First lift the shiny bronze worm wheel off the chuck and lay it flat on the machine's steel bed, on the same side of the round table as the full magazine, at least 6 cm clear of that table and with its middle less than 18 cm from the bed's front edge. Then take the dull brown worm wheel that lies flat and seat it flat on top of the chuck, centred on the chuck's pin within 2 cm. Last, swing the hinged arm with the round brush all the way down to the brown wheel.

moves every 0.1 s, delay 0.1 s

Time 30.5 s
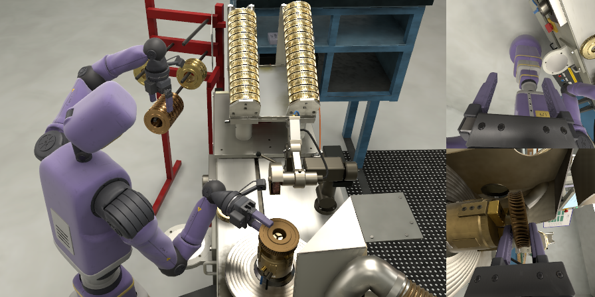C541 R530717421574501433501400500024e464757427 L453699527500600500572500431068e403676528

R499502500
R498502500498500498500
R498501500
hold
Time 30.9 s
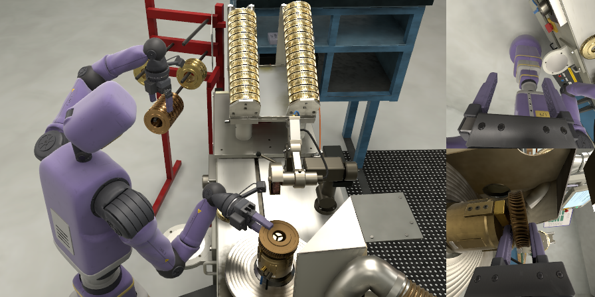C541 R530719422574498433499400501024e463757425 L453698527500600500572500431068e403676528

hold
hold
R499498500499500499500
hold
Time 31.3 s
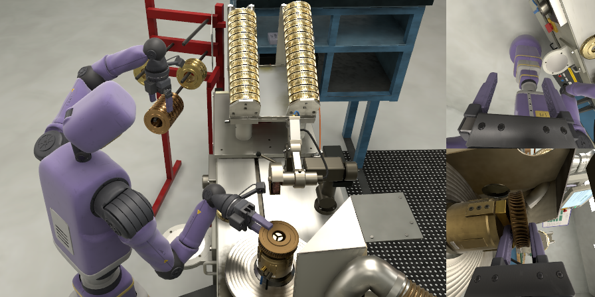C541 R530720422574498433499400502024e463757425 L453699527500600500572500431068e403676528

hold
hold
R498497500499500499500
hold
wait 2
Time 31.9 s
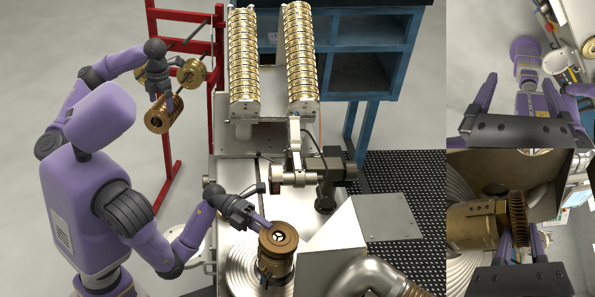C541 R530719422574498433499400502024e463757425 L453699527500600500572500431068e403676528

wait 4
R498499500500500500514
R498499500500500500508
hold
hold
hold
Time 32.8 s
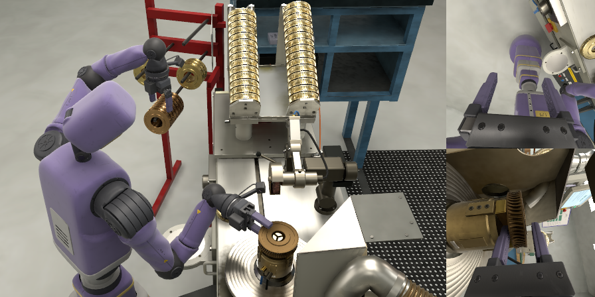C541 R529719422574498433499400502032e463757425 L453699527500600500572500431068e403676528

R493500504502500501500
R485500509502500501506
R481498514501499501500
R481495517
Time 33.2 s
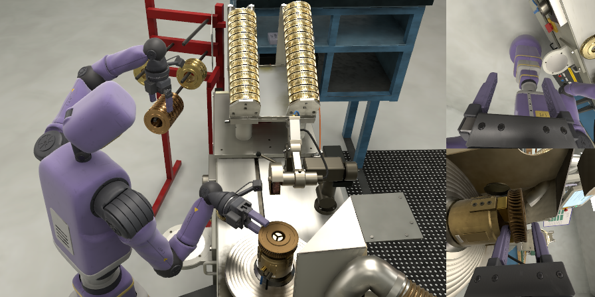C541 R525719425574500433500400500034e460758429 L453699527500600500572500431068e403676528

R485485522500496500500
R490473528500492499500
R492466532500490499500
R492462535500489500500
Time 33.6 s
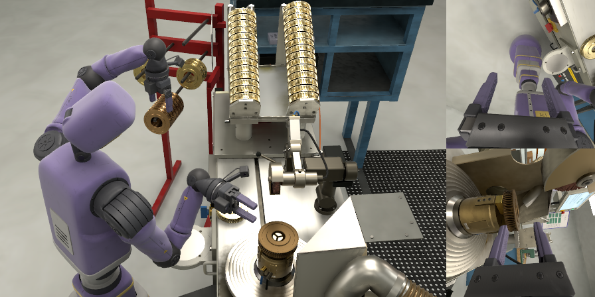C541 R520711436580500439500400500038e461754440 L453699527500600500572500431068e403676528

R492461536500488500500
R492460535499488499500e510476534
R494463530499489499500e510475530
R497467523500491499500e508475526
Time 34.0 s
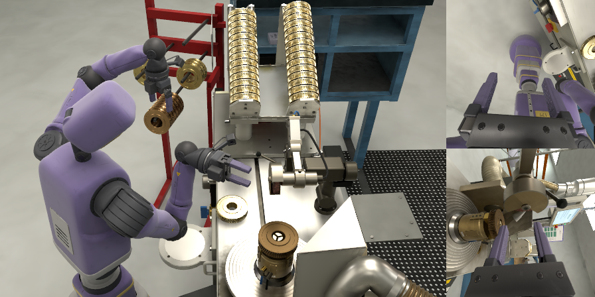C541 R517695452589500454500400500038e465744455 L453699527500600500572500431068e403676528

R502473512
R506479501500498500500
R505488496
hold
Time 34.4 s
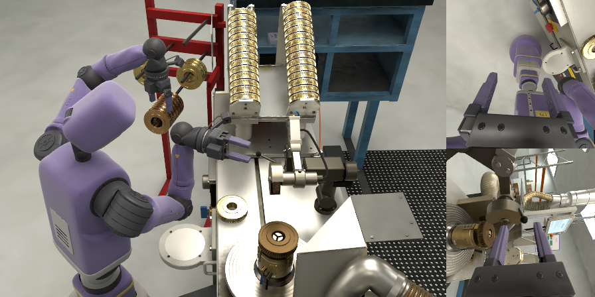C541 R518684456591501460501400500038e468737461 L453699527500600500572500431068e403676528

hold
R499499499
R500499499
R506499496
R513499492
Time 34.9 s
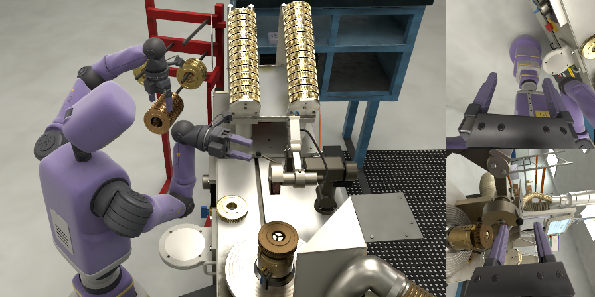C541 R519684456591500459500400500038e469737461 L453699527500600500572500431068e403676528

R516500491
R515500492
R509499495
R502499497
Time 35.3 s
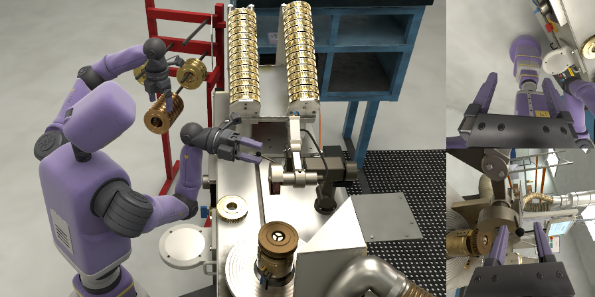C541 R525684453591500459500400500038e472737459 L453699527500600500572500431068e403676528

hold
R499500499500500500462
hold
R499499499
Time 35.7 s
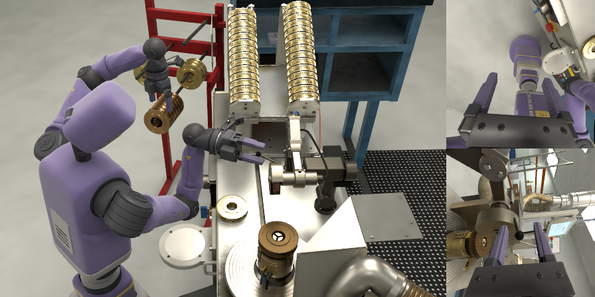C541 R526684453591500459500400500019e472737459 L453699527500600500572500431068e403676528

hold
hold
hold
R499502491
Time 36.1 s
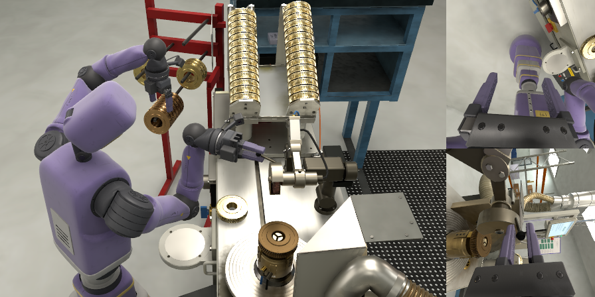C541 R526684453591501459501400500016e472737459 L453699527500600500572500431068e403676528

R499507484
R499512479
R499514478499501499500
R499516480
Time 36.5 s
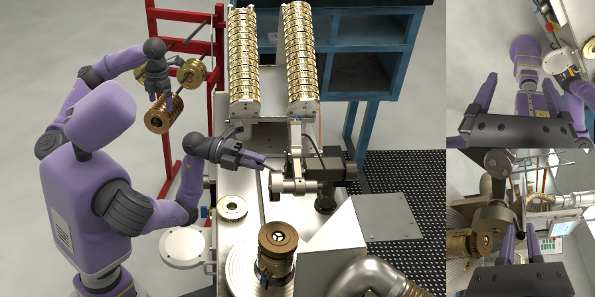C541 R526689446592501461500400499017e471742454 L453699527500600500572500431068e403676528

R499516482
R499515485
R499514488
R499512491
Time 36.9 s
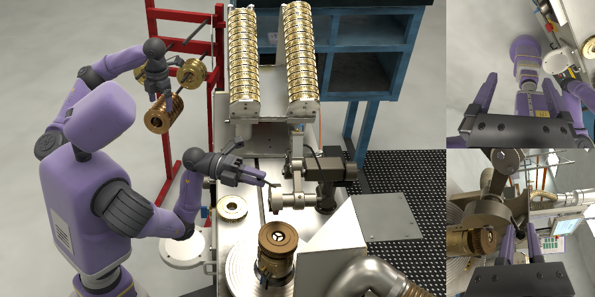C541 R526695440592501460500400499018e468748448 L453698527500600500572500431068e403676528

R499509492
R499505495
hold
hold
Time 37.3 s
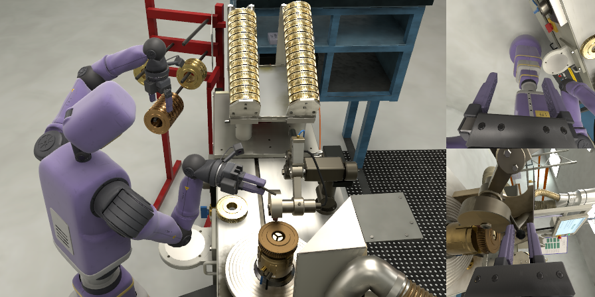C541 R526698438592501460501400499018e467750446 L453699527500600500572500431068e403676528

hold
R499500499499501499518
hold
hold
hold
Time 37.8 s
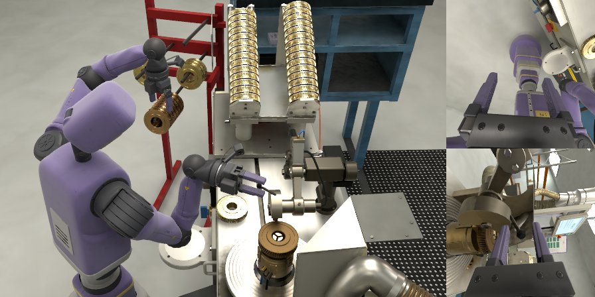C541 R526698438592501460501400500036e467750445 L453699527500600500572500431068e403676528

R495499501500500499532
R488499504
R479499508e491501503
R472498512
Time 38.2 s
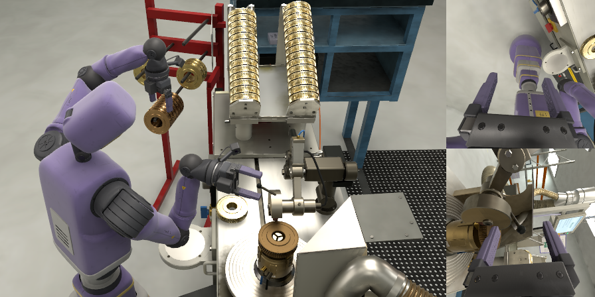C541 R521698441592500460500400500068e464751446 L453698527500600500572500431068e403676528

R469496515
R471495517
R477494515
R483495510
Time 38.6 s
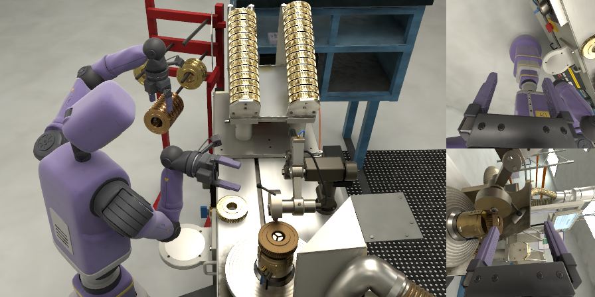C541 R509696448592500460500400500068e458749452 L453699527500600500572500431068e403676528

R490497505
R496498501
hold
hold
hold
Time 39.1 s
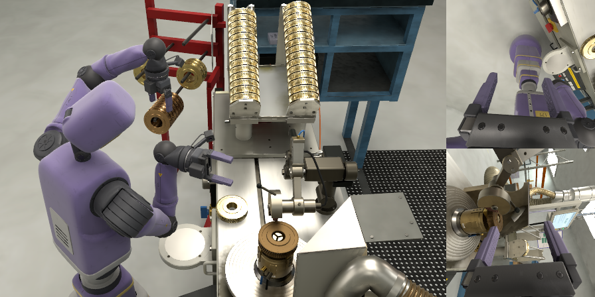C541 R506696450592500460500400500068e456749453 L453699527500600500572500431068e403676528

hold
R499500499
R499501499
hold
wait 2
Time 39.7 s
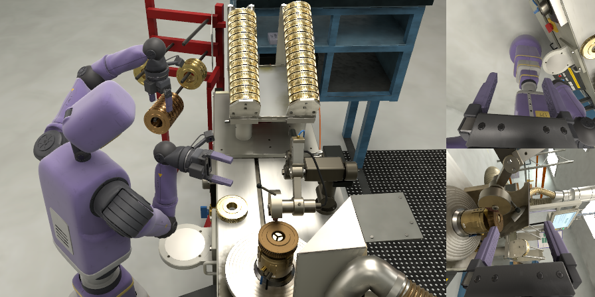C541 R506696450592500460500400500068e456749453 L453699527500600500572500431068e403676528

hold
hold
hold
hold
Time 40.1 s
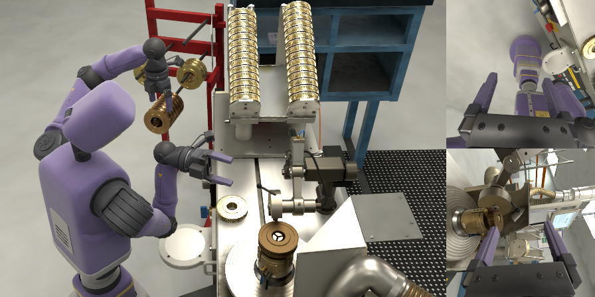C541 R506696450592500460500400500068e456749453 L453699527500600500572500431068e403676528

hold
hold
hold
hold
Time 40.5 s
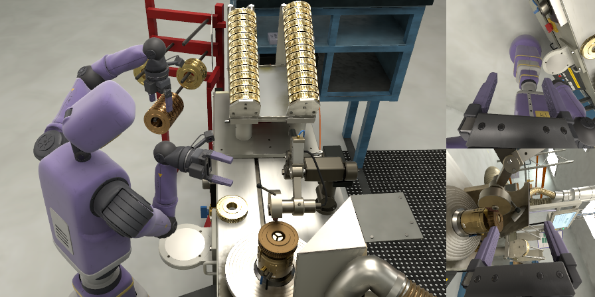C541 R506696450592500460500400500068e456749453 L453699527500600500572500431068e403676528

done
